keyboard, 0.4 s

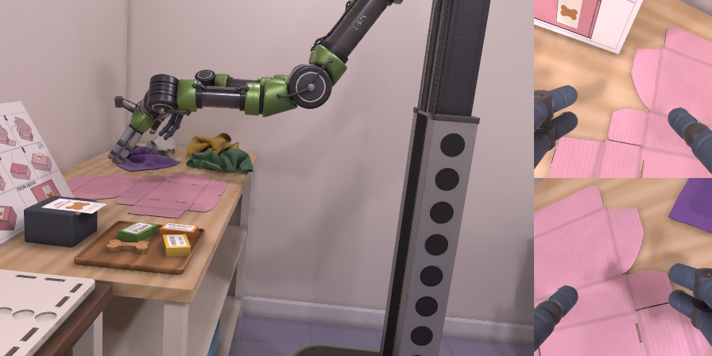R -342 250 1655, -55 83 -10, 22 26 94, 72, tips 0 -45 145, 12 44 147, -12 44 147. L -370 250 1301, -57 80 18, -6 -26 96, 71, tips 0 45 145, 12 -44 147, -12 -44 147. Base. Camera 414, 2 22 97, 100 -8 0

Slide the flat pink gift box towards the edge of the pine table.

B -2 -56 0.7
